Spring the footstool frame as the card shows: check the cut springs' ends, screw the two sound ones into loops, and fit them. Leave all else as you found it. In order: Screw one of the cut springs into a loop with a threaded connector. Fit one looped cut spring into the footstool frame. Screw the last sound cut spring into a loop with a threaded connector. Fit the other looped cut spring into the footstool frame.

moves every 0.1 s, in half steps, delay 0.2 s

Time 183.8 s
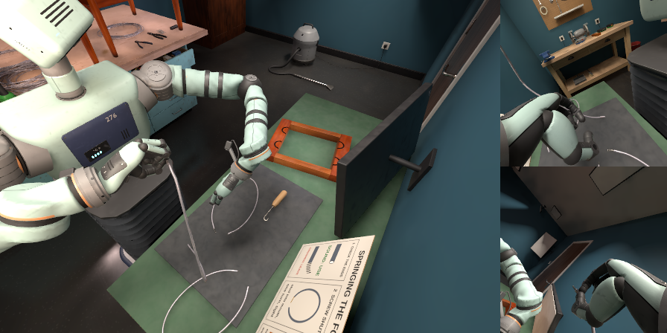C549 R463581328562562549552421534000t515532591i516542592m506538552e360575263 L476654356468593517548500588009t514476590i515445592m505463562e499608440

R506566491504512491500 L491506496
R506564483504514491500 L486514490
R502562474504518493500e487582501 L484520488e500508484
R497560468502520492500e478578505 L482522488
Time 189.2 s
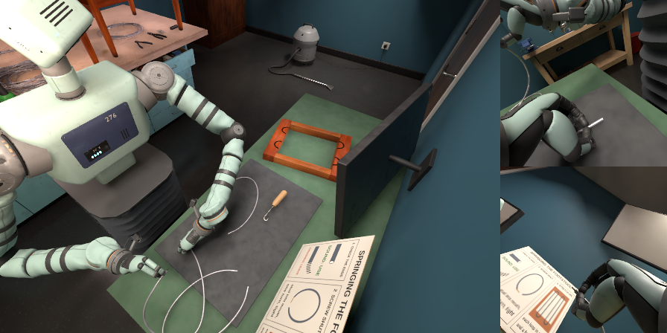C549 R445660299584544469540410481000t515531591i516542592m506538552e326666310 L444703338470594518550500586000t515469592i516456593m505463562e485640416

Lt503482488i504517486m500500497
Lt502486491i503513490
Lt502488493i503512492m500500497
hold
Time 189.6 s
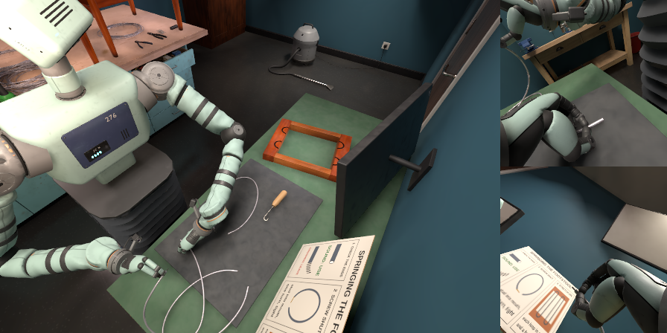C549 R445660299584544469540410481000t515531591i516542592m506538552e326666310 L444703338470594518550500586000t515469591i516457592m506463559e485640416

Lm500500497
hold
Li503512491m500500498
Lm500499498
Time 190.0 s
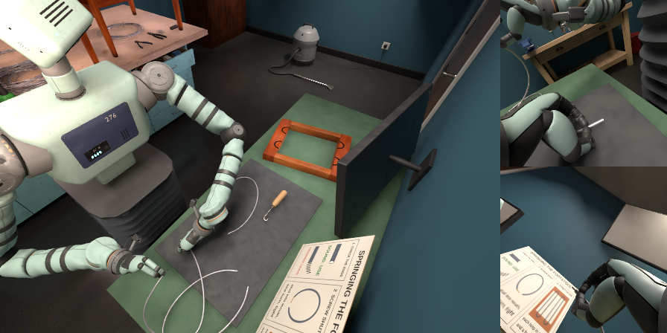C549 R445660299584544469540410481000t515531591i516542592m506538552e326666310 L444703338470594518550500586000t515469591i516457592m506463555e485640416

hold
L498494501
L498490501
L500484502
L500482502
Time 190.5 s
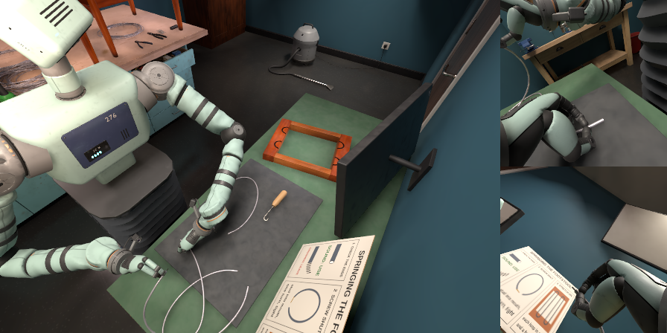C549 R445660299584544469540410481000t515531591i516542592m506538552e326666310 L444703338470594518550500587000t515469591i516457592m506462553e485640416

L500482502
L500480500
L498480500
L498480501
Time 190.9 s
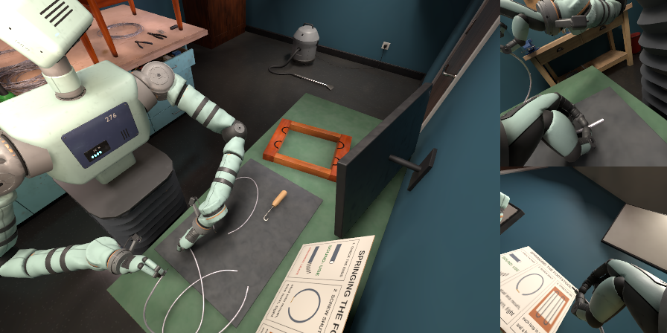C549 R445660299584544469540410481000t515531591i516542592m506538552e326666310 L444700338470594517550500587000t515469591i516457592m506462553e486638417

L500482502
L500488502
hold
hold
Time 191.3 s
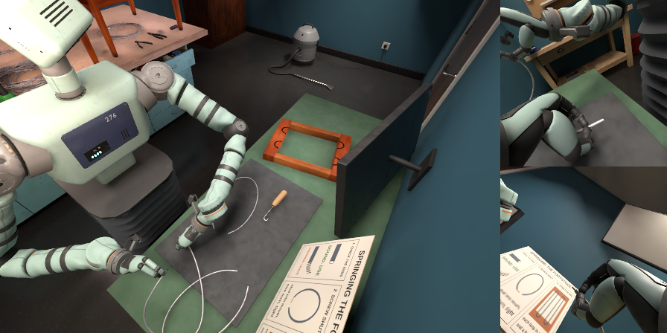C549 R445660299584544469540410481000t515531591i516542592m506538552e326666310 L444696338470594518550500587000t515469591i516457592m506462553e487636417

hold
R501482502506500501500 L508484502496492493500
R503468503510500502500 L516470500493484486500
R503464505512498503500 L520466501494482484500t502486492i503513491
R505464505512498501500t501512493i503488490 L520466503494482484500t502484490i503515489
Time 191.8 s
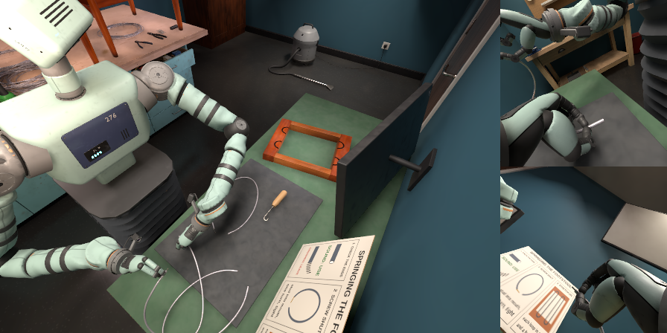C549 R446659299584545470540411480000t515531591i516542592m506538552e326666310 L445695337472595516548500588000t515469591i516457592m506462553e488635418

R505464505512498501500 L518464500493480486500t502486491i503513490
R505464505514498501500e518492469 L520462501493478486500t502484490i503515488
R505462505514498501500e520492470 L520462501495478486500t503481488i504517486
R506462508512498501500e522494477 L521460499496478491500t502485491i503514490
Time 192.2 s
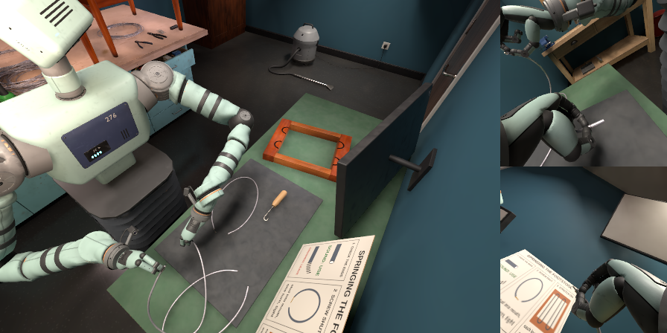C549 R447652300584548475542414472000t515532591i516542592m506538552e329664305 L450688337481598507534500594000t515469591i516457592m506462553e492629422

R506462508513498499500e524496479 L522460501498476493500t501487493i502512492
R506462508513498499500 L522460501497474495500i503512491
R506462508513498499500 L522460501497474497500
R508464508513498499500 L520462501495476497500
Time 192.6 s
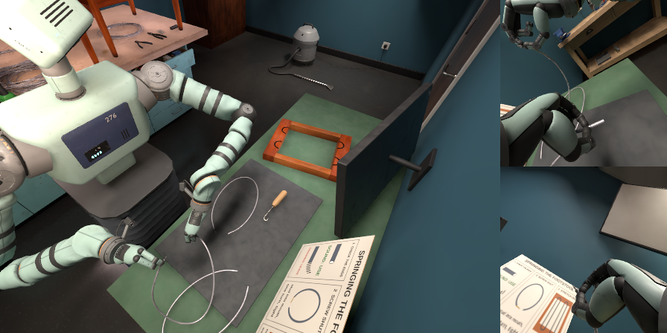C549 R448644302584551482543417463000t515532591i516542592m506538552e333663300 L455679337488599502517500599000t515469591i516456592m506462553e494625425

R508466508511498498500 L518462500495476497500
R506468508511498498500 L516464502494478499500
R503480505506498499500 L510478502496486499500
hold
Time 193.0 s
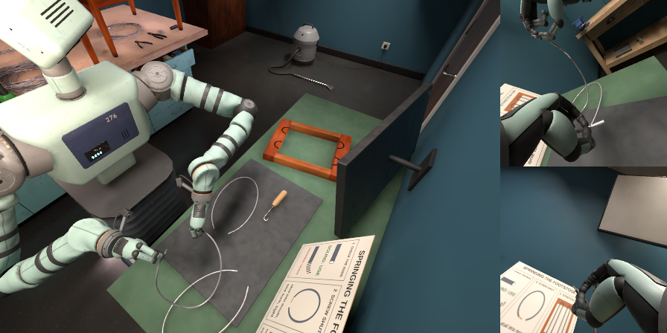C549 R451637303585552488543421456000t515532591i516542592m506538552e339663297 L460671336491599496497504600000t514469591i516456593m506462553e495623428

hold
hold
hold
R500496502
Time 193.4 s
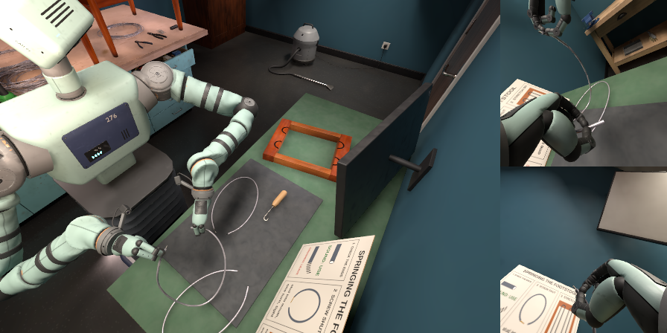C549 R451634304585552491543422454000t515532591i516542592m506538552e341663296 L461669336491599494491505599000t514469591i516456593m506462553e496623429

R498498501 L498500501500502498500
R494512499494502501500 L489514502502512499500
R489526495489502502500 L479530501506522501500
R487532495487502501500e470496505 L475536502505528503500
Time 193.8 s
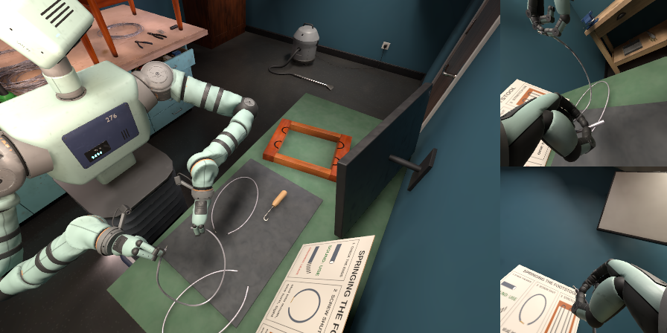C549 R451634304585552491543422454000t515532591i516542592m506538552e341663296 L461669336492599494492505600000t514469591i516456593m506462553e496623429

R487532495485502501500 L475536502505528503500t502486491i503513490
R489534493485504501500 L475540502505528505500t502486492
R491536494485504501500 L473540502502528507500
R491538496484502500500 L472538504504526509500t502487492i503512491
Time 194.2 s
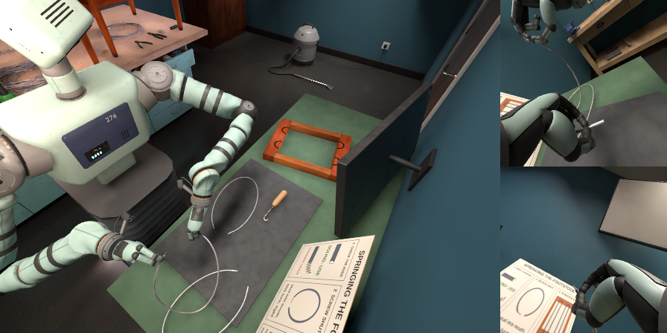C549 R449642302584552484543418461000t515532591i516542592m506538552e335663298 L456677337489599500511501599000t515469591i516456593m506462553e495624426

R490536498484502498500 L472538504505526512500
R492534498486502499500e483508529 L473536502505524514500
R492534498486502499500e485506527 L477534503506522516500
R492536498486502499500e487508530 L477532503508522516500
